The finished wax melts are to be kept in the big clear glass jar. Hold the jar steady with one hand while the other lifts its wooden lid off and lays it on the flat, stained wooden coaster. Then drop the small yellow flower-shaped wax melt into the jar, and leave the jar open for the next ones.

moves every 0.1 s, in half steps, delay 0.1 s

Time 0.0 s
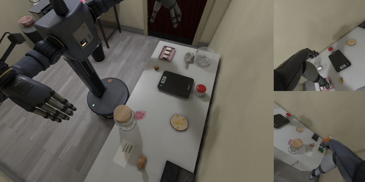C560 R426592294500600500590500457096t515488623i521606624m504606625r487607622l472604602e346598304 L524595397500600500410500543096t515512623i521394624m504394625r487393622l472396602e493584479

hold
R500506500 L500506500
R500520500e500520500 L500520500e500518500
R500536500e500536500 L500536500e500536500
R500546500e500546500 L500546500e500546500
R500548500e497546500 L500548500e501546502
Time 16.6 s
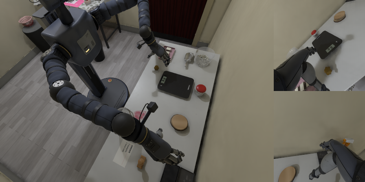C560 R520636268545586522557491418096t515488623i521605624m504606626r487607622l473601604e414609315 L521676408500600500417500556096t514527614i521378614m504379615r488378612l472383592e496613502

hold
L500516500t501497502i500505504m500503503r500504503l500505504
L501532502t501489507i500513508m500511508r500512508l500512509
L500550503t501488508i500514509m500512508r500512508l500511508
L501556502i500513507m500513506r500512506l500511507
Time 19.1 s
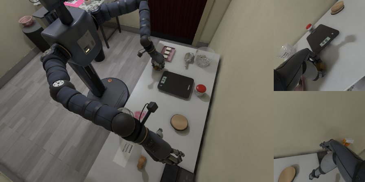C560 R520636268545586522557491418096t515488623i521605624m504606626r487607622l473601604e414609316 L521694408500600500417500556027t515477625i521436626m504434626r488439622l472437609e498622500

Lt501482495i499511497m500506498r500502500l500502500
Lt501483496
L500496500
L500486500
L500470500
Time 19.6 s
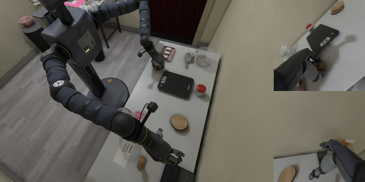C560 R520636268545586522557491418096t515488623i521605624m504606626r487607622l473601604e414609316 L521694408500600500417500556026t515476624i521436625m503434625r488442622l472440609e498622500

L500454500495502504500
L500438500490504506500
L500422500484506509500e488474535
L498408494481508511500e486470533
L494402487479508513500e487472527
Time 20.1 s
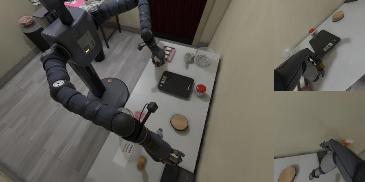C560 R520636268545586522557491418096t515488623i521605624m504606626r487607622l473601604e414609316 L521680408496600493419501558026t515476624i521436626m503434625r488442622l472440609e496617506

L487400476478508514500e490478516
L482402465478508514500e494478502
L477410456479508513500
L474420446481508511500
L467428435481506511500
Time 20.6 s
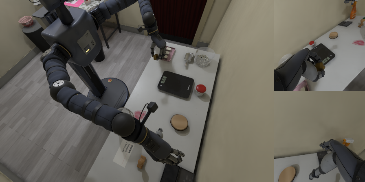C560 R520636268545586522557491418096t515488623i521605624m504606626r487607622l473601604e414609316 L517655400483595475423503564026t515476624i521436626m503434625r488442622l472440609e494611508

L462440427482506510500
L459452419482506510500e508484448
L455464415482506510500
L453472410484506509500
L452482409487504509500
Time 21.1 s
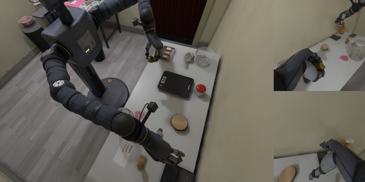C560 R520636268545586522557491418096t515488623i521605624m504606626r487607622l473601604e414609316 L506639380472588461427507568026t515476624i521436625m503434625r488442622l472440609e496607496

L452490409487504509500e503500428
L452492409485504508500e499498426
L452494409487504506500e497502423
L451496407487504506500e493506419
L451496407488504505500e487504418
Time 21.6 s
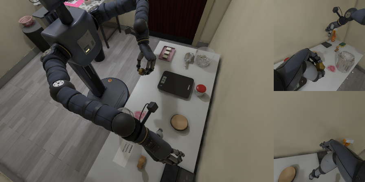C560 R520636268545586522557491418096t515488623i521605624m504606626r487607622l473601604e414609316 L493636355464580452429510570026t515476624i521436625m503434625r488442622l472440609e496607476

L451496407491502505500e482504415
L451494407491502505500e476502415
L451496407491502505500
L452496409493502504500
L452494409494502502500
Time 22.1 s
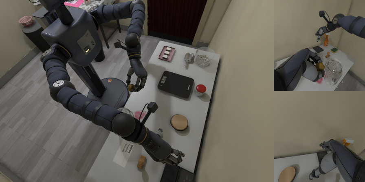C560 R520636268546586522557491418096t515488623i521605624m504606626r487607622l473601604e414609316 L480634329458574447431512571026t515476624i521436625m503434625r488442622l472440609e491609453

L455496412494500502500e453508416
L458508422494500502500e454510426
L466522437
L479538457497500500500
L489548475
